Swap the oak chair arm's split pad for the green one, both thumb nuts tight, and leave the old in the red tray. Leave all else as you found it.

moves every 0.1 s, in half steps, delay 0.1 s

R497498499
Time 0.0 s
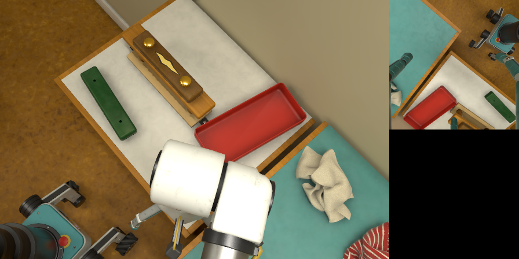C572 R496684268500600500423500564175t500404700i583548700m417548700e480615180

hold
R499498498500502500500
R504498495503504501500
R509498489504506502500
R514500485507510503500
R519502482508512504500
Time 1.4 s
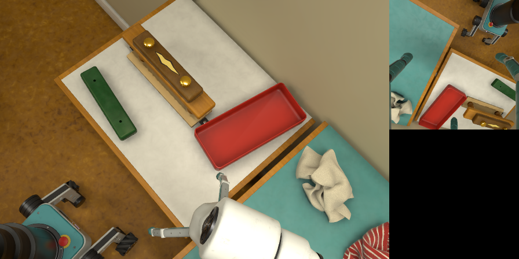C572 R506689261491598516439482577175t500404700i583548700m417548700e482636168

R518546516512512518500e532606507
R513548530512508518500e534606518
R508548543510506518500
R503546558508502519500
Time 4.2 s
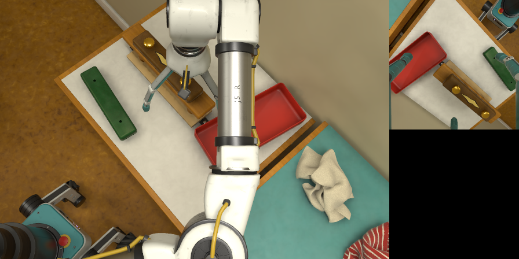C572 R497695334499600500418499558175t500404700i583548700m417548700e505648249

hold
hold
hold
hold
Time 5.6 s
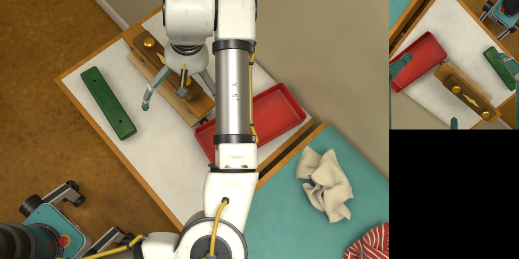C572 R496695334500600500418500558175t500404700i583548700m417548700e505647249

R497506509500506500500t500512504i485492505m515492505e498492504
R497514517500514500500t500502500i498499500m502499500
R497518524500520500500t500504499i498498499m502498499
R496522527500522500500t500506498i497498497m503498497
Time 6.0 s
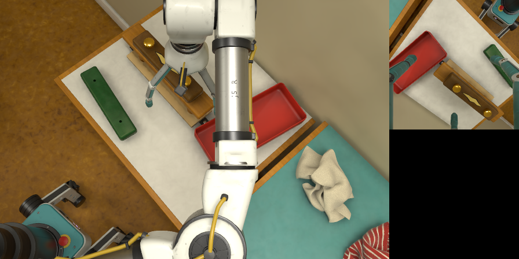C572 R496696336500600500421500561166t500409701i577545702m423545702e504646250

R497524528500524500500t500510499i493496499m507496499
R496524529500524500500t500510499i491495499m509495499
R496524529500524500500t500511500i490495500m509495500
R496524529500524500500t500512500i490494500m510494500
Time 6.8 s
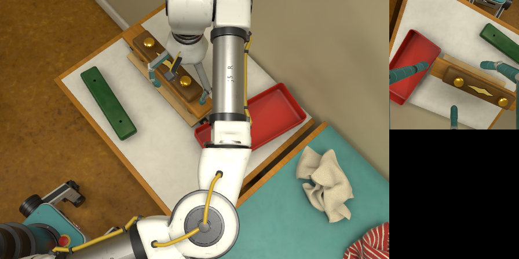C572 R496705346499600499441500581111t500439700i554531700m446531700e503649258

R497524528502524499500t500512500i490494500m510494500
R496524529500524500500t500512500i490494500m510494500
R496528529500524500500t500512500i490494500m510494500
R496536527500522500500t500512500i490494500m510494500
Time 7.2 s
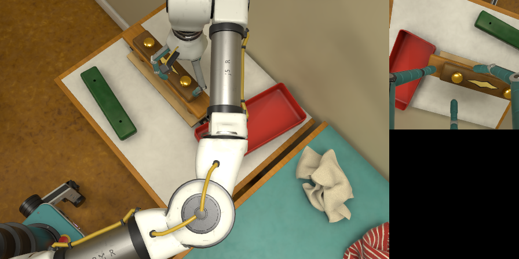C572 R496710351499600500453500588080t500455700i541523700m459523700e501651262

R496546519499518498500t500512500i489494500m511494500
R498548511t500505500i489494500m511494500
R496546505t500505500i495497500m505498500
R497538502502502499500t500504499i495497499m505497499
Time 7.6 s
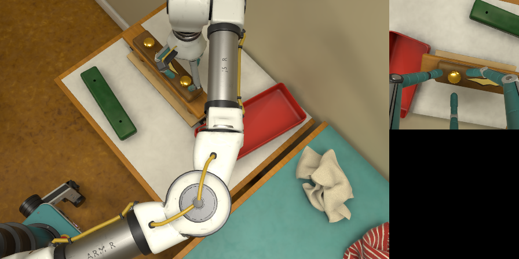C572 R496717354500600499461501592051t500467700i527516700m472516700e500654266

R497530499t500515496i484491495m516491495
R497520499t500501500i499500500m501499500
Rt500496502
Rt500493502
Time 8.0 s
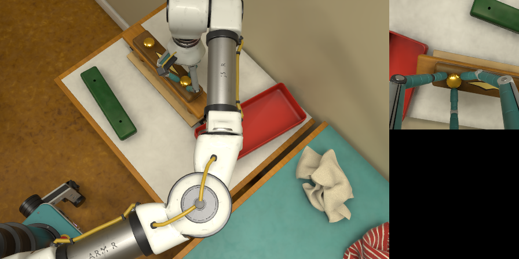C572 R496722354500600500462500592036t500475698i521512698m479512698e501657266

hold
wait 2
Rt500505500i496498500m504498500
hold
R500498500t500504500i496497500m500500501
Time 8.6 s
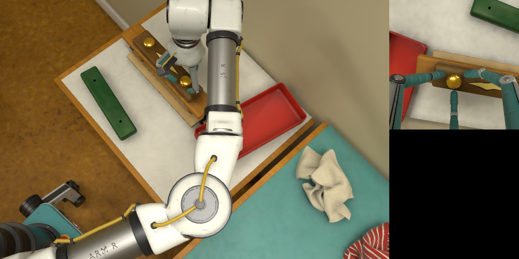C572 R496723354500600500462500592041t500474699i523514699m476514700e501657265

Rt500502499i497498499m505497499
Rt500505498i494496498m509495497
Rt500508498i491495497m512493496
Rt500507499i491495498m513492497
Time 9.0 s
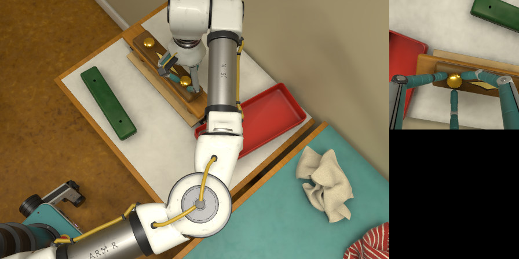C572 R497723354500600500462500592033t500479698i518511698m477513699e501657265

Rt500506499i491495497m514492496
R496496498500474500500t500506498i490494497m516491495
R496496498500428500500t500507497i488493496m518490494
R496496498500386500500t500508498i487492496m519490494
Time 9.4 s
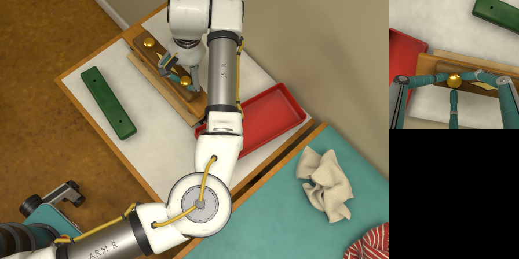C572 R497723355500600500455500590031t500481698i517511698m476512700e501657265

R496496498500362500500t500509497i487489495m523493493
R494496499500352500500t500509498i485487494m528498493
R494496499498348501500t500509497i482485492m531505492
R492494498498348501500i479482491m534512492
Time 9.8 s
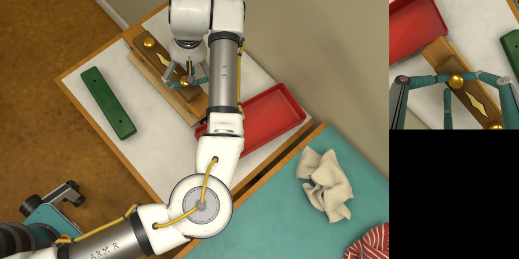C572 R498723354500600500406500535029t500485697i518513698m474497698e501658265

R489494498500348500500t500507498i479477490m534516492
R491494497502348499500t500513496i477478489m521493492
R494496495502348499500t500515496i472484489m521485491
R498496494500348500500t500517495i469488489m520482490
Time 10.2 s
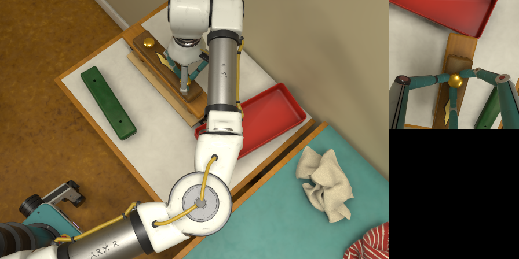C572 R496723355500600500413500451022t500484697i519507698m485504697e501658266

R498496497500348500500t500518494i470485488m523486490e500498500
R497496499500348500500t500520493i474481488m527490489
R493494500500348500500i478477488m530494489
R493494500500350500500t500521493i480476489
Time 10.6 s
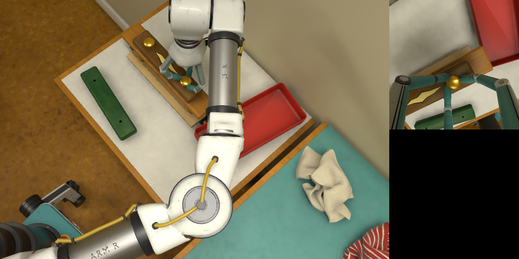C572 R497723354500600500480500402022t500484698i511512698m481495697e501658265

R494494499500350500500
R496496498500350500500i479476488
R496496498500348500500
R496496498500348500500
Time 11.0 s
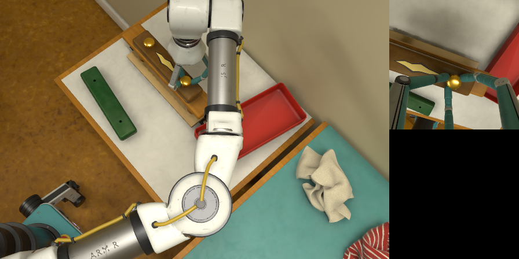C572 R497723354500600500561500421022t500483698i513511698m482497697e501658266

R498496497500350500500
R499496498500350500500t500521492i478476487m528494489
R499496498500350500500
R499496498500350500500
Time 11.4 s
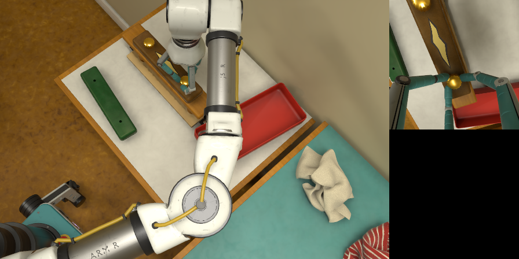C572 R496723354500600500600500495022t500483698i514510698m482497697e501659266

R499496498500350500500
R499496498500350500500t500511497i488488495m514497496
R500496500500348500500t500501500i499500500m500499500
R500496500500374500500t500499500i500501500m499500500e499496503
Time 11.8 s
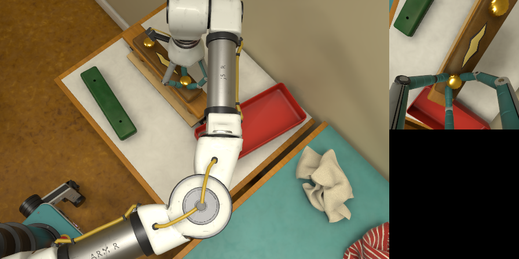C572 R496723354500600500569500572023t500483698i515510698m482498697e501659265

R500496500500420500500t500499500i501501500m499500500
Rt500499500m498502500
Rt500498500i502500500m498502500
Rt500493500i507501500m495509501
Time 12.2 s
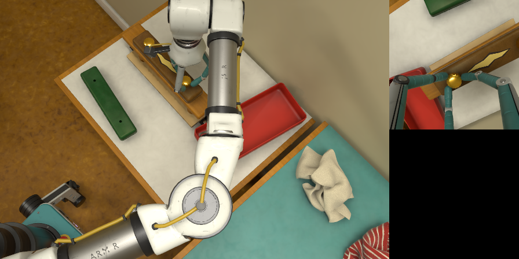C572 R497722354500600500531500595028t500480698i517513699m480498697e501658265

Rt500491500i508501500m496511501
Rt500495501m497511502
R496498501500508500500i502501500m499507501
R496498501500546500500
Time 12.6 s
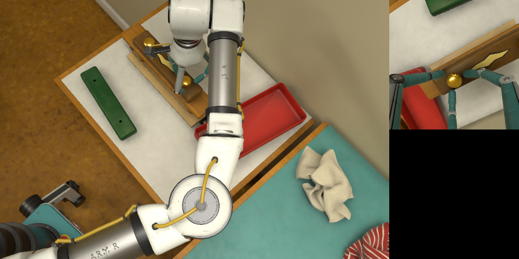C572 R497722354500600500530500595043t500471699i524514699m476511699e501658265

R496498501500592500500m500502500
R497498499499626498500
R497498499499642498500
R497496499500646500500
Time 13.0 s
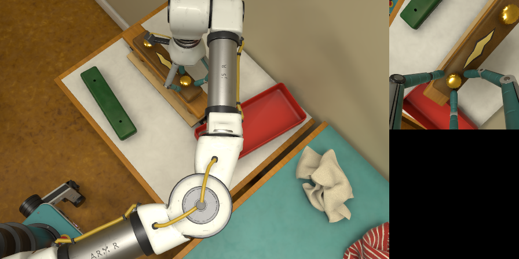C572 R497723354500600500572500569043t500472699i524514699m476514699e501658266

R497496499500648500500
R496496498500648500500
R496498498500648500500
R496498501500648500500
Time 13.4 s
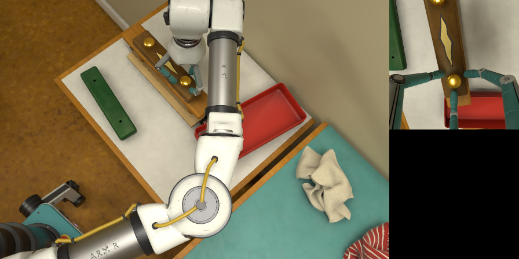C572 R497722354500600500600500492043t500472699i524514699m476514699e501659266

R497498499500650500500e500496500
R497498499500650500500
R497498499499648498500
R497496499499648498500
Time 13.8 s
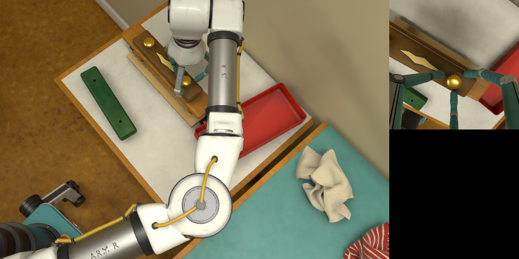C572 R497723354499600500559500420043t500472699i524514699m476514699e501658266

R496496501499648498500
R496496501500648500500
R497498499500648500500
R497498499500648500500
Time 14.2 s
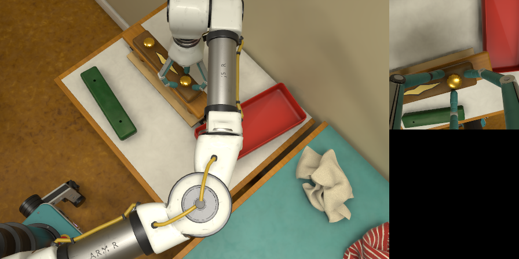C572 R496722354500600500480500402043t500472699i524514699m476514699e501658266

R497498499500650500500
R497498499499650498500
R497498499499648498500
R497498499500648500500e499498503
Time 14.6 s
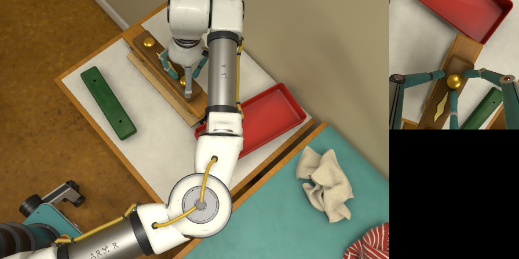C572 R497723354500600500413500451043t500472699i524514699m476514699e501658266

R497496499500648500500
R496496498500648500500
R496498498500648500500t500503500i499499500m502499500
R497498499500648500500t500508500i494496500m507496500
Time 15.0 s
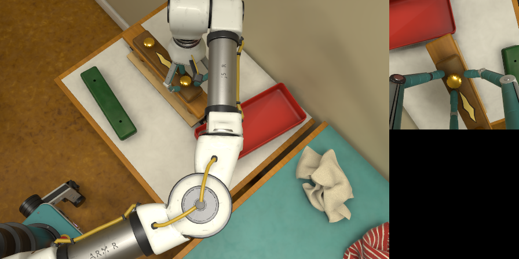C572 R496722354500600500405500533043t500472699i524514699m476514699e501657265

R497498499500642500500t500511500i491494500m510495500
R497498499500602500500t500505500i492495500m504498500
Rt500499500i497498500m504498500
R496498501500520500500t500504499i497500499m503497499
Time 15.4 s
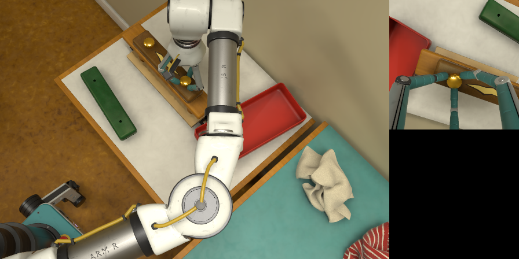C572 R497723354500600500450500587027t500480700i518509699m483510700e501657265

Rt500509498i491497497m509494497
Rt500510497i489495496m511494496
Rt500510497i488494496m512493496
R496496501500476500500t500510497i488494496m513492495
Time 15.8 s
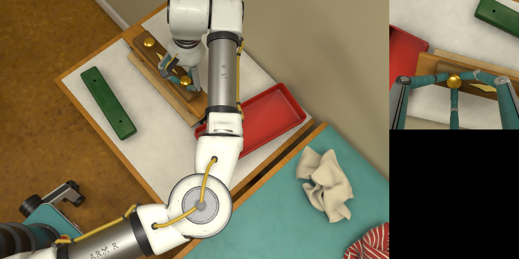C572 R496723354500600500455500589024t500482699i517508699m485510699e501658265

R496496501500430500500t500511497i487494496
R496496501500388500500i486493495m515491494
R496496501500364500500t500512496i485493495m516491494e498496501
R496496501500354500500t500514495i484492494m518491493
